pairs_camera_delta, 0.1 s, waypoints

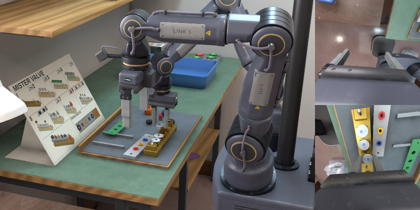R 10 67 1888, -3 93 36, -95 -14 28, 32. L -54 21 1311, -2 93 36, 31 -34 89, 110. Base. Camera 1630, 2 -93 -36

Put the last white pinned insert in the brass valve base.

R: position x=+9 y=+3 z=+3 rotation rx=+0.2 ry=+0.1 rz=-0.3 grip=-6 | L: position x=+0 y=+1 z=+0 rotation rx=+0.0 ry=+0.0 rz=+0.1 | base forward=+0 left=+0 turn_left=+0.0
